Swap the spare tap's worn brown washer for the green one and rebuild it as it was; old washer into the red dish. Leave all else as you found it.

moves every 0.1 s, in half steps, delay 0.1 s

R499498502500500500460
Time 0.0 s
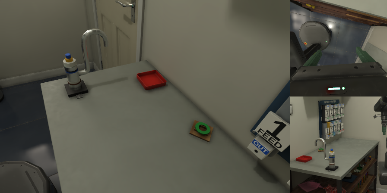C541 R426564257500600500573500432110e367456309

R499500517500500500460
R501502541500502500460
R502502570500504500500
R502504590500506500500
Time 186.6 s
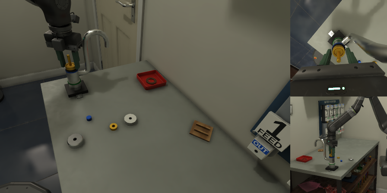C541 R434593397500600500599500485046e389469349

R500500500500500500460
R500500500500508500460
R500498497500550500460
R500498497500594500500
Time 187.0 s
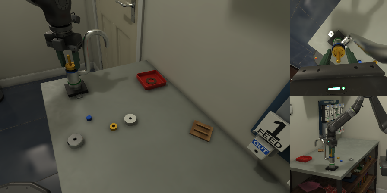C541 R434593397500600500597500478046e389469349

R498498499500614500500
R498500499500618500500
R498500499500618500500
R500498497500618500500
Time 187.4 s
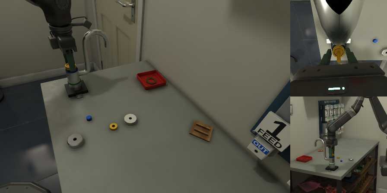C541 R434593397500600500547500412046e389469349

R500498497501618498500
R498498499501610498490
R498498499502568501490
R498498499502524501490
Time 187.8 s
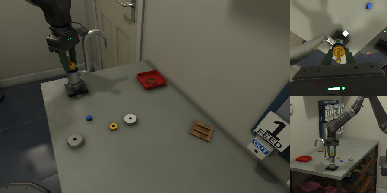C541 R434593397500600500468500405038e389469349

hold
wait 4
R498498499501500498510
R498498499501492498508
R498498499500450500500
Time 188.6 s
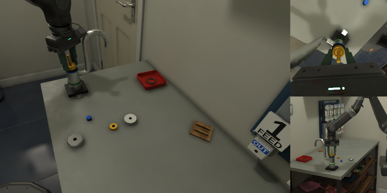C541 R434593397500600500464500407040e389469349

R500498497500406500500
R501498498500386500500
R501498498500382500500
R498500499500382500500
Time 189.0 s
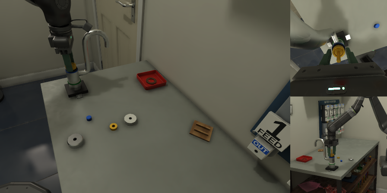C541 R434593397500600500532500405046e389469349

R498500499500382500500
R500498497500382500500
R500498497500390500500
R498498499500432500500
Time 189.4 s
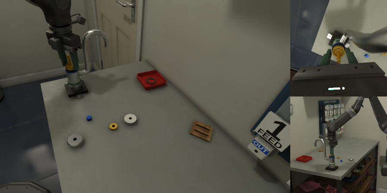C541 R434593397500600500594500465046e389469349

R498498499500476500500
hold
hold
R500500497500500500460
R500500497500508500460
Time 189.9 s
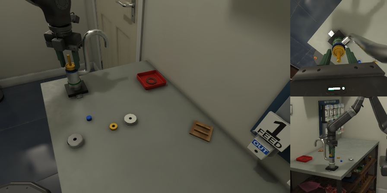C541 R434593397500600500599500485046e389469349

R500500500500550500460
R500498500500594500460
R500498500500614500490
R500498500501620498490
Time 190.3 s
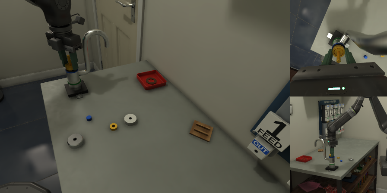C541 R434593396500600500587500451037e389469349

R500498500501620498490
R500498500500618500500
R501498498500618500500
R501498498500610500500
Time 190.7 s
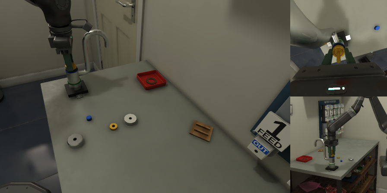C541 R434593397500600500516500401037e389469349

R501498498500568500500
R500498497501524498500
hold
R500498497500500500500
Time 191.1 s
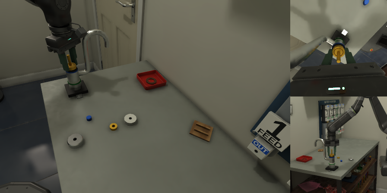C541 R434593397500600500464500407037e389469349

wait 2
R501498498500500500510
R501498498500492500509
R501498498500450500500
R501498498500406500500
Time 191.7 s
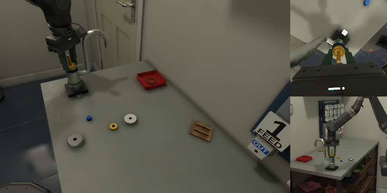C541 R434593397500600500471500404037e389469349

R501498498500386500500
R500498497500380500500
R497498498500380500500
R497498498500382500500
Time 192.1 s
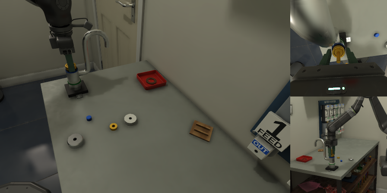C541 R435593397500600500553500415046e390469349

R498500499500382500500
R501500498500390500500
R501498498500432500500
R498498499500476500500
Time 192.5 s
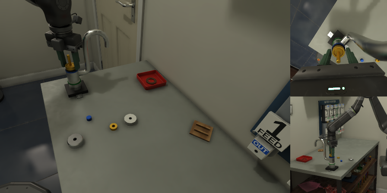C541 R435593397500600500598500481046e390469349

hold
hold
R500498497501502498460
R500498497501510498460
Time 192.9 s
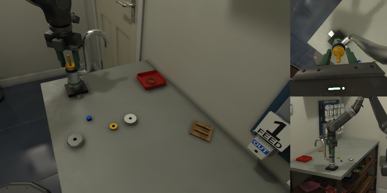C541 R434593397500600500599500485046e390469349

R498498499500550500460
R500500500500594500500
R498500499500614500460
R500500497500616500490
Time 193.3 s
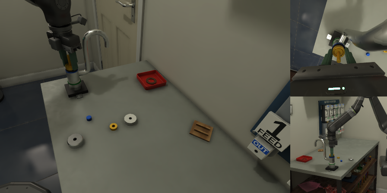C541 R434593397500600500581500441038e389469349

R498500499500618500490
R498500499500618500490
R498500499500618500500
R498500499500610500500
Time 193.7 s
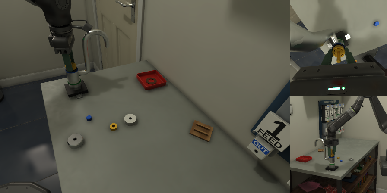C541 R434593397500600500505500400038e389469349

R498500499500570500500
hold
R498500499501504498500
hold
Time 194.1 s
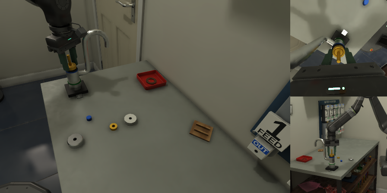C541 R434593397500600500464500407038e389469349

hold
hold
R498500499502500501510
R498500499502490501508
R498500499500450500500
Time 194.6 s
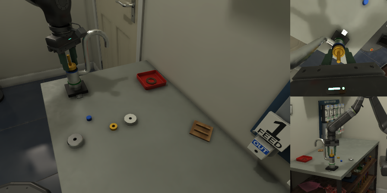C541 R434593397500600500464500407038e389469349

R498500499500406500500
R500498497500386500500
R500498497501382498500
R500498497500382500500
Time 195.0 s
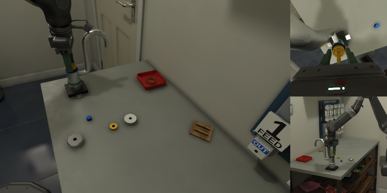C541 R434593397500600500532500405046e389469349

R500498500500382500500
R500498500500382500500
R500498497500390500500
R500498497500430500500
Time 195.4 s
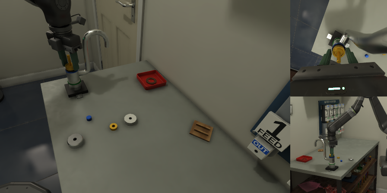C541 R434593397500600500594500465046e389469349

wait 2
R498500499500500500500
hold
R498498499500500500460
R498498499500500500460
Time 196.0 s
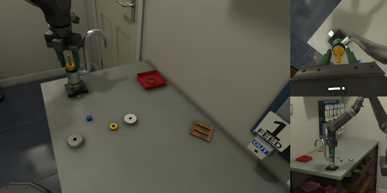C541 R434593397500600500599500485046e389469349

R500498497500510500460
R500498497500550500500
R498498499500594500462
R498498499500614500500
